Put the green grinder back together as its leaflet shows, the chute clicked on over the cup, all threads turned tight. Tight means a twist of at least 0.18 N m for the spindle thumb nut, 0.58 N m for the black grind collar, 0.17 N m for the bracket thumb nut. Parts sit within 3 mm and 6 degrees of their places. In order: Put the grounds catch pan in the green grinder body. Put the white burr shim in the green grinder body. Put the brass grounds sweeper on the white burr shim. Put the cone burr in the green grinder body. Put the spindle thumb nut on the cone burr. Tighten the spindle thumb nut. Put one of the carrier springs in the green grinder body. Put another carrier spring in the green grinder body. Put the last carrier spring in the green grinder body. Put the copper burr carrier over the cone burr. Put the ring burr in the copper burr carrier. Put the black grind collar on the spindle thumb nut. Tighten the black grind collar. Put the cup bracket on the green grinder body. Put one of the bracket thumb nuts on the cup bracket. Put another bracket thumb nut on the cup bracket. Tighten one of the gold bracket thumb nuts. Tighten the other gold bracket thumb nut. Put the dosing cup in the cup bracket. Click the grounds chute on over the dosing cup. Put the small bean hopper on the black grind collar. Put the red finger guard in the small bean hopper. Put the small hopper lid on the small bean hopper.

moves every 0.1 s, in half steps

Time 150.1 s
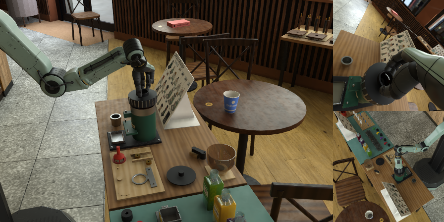C529 R466659581501600499528500596049t519520649i531587650m507588649r487552568e383633547

R497514501
R500514500
R500512500500504500500
R500506500501516498500
R500500500501530498500
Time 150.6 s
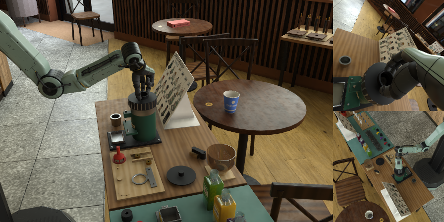C529 R466662581501600500536500593049t519520649i531587650m508588649r487552568e380635547

R500500500500548500500
R502500501500562500500
R503500499500566500500t505536491
R503500499500566500500
R502500501498554499500
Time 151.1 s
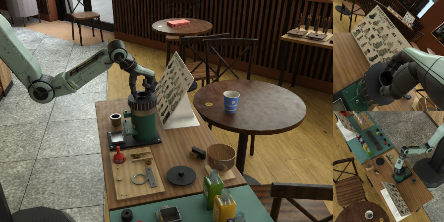C529 R466663581500600500581500559049t518520649i531587650m508588649r487552568e369641549

R502500501499538497500
R502500501501520498500
R501500498500506500500
hold
R502500501
Rt504528494i498486497m500488497
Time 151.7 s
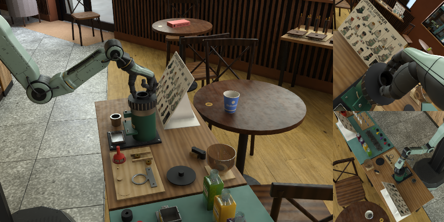C529 R467663581500600500588500548049t519519649i531587650m508588649r487552568e365642551

Rt501510499i499495499m500496499
Rt500499500i500501500m500501500
hold
Ri500501500m500501500
Rt500501500i500501500m500501500
Rt500498500i500503500m500503500
Rt501496500i500508500m500506500r500499503
Rt501494500i500510500m500509500r500497507
Rt501497500i499507500m500506500r500497508
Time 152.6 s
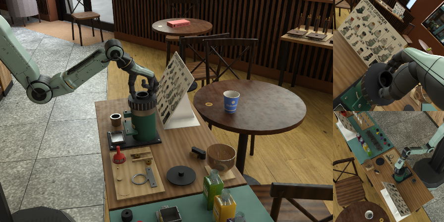C529 R467663581501600500588500548063t519513649i531595650m508595650r487550571e366642551

Rt501500500r500498508
Rt500502500r500500505
Rr500500503
Rr500500502
hold
hold
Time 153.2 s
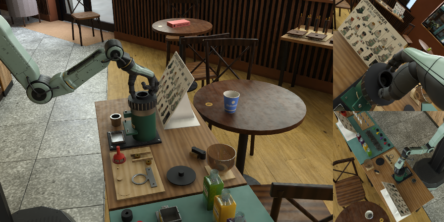C529 R467663581501600500588500548066t519513649i530598650m508598650r487548580e366642551

R500498500497500501500
R508492502479498504500
R516486504458496508500
R521484507450496511500
R521486507452496512500
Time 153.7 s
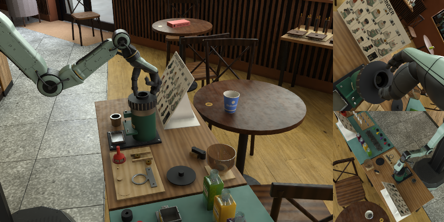C529 R470660580495595470586520548065t519513649i530598650m508598650r487548580e374638557

R511500504470498508500
R502514492
R499518453
R498518416499500502500i501502500
R470518407
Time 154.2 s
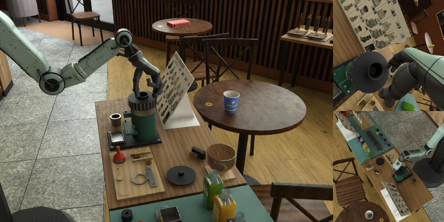C529 R471659570495593463585523547067t519513649i530601650m508598650r487548580e377636557

R438518423i502498500
R413518459i502497500
R400516498i503497501
R412516542
R436516572i503502501
